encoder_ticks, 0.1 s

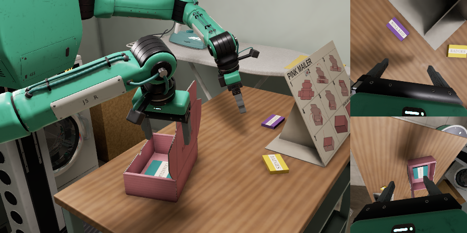R joints 71 38 -64 90 90 -93 -50, 632 -170 230, -7 30 -95, -99 -17 2, 80. L joints 75 49 -87 98 61 -78 76, 652 308 117, 28 14 -95, 40 -92 -2, 110. Torso joints 684. Base. Camera 987 -801 633, -42 79 -44, 89 45 -5
2856,2483,1323,3074,3070,986,1475,80,2896,2611,1053,3162,2738,1157,2908,110,684,0,0,2048

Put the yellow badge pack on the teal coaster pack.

2856,2483,1324,3074,3071,985,1474,80,2900,2532,1048,3064,2705,1169,2922,110,683,0,0,2048
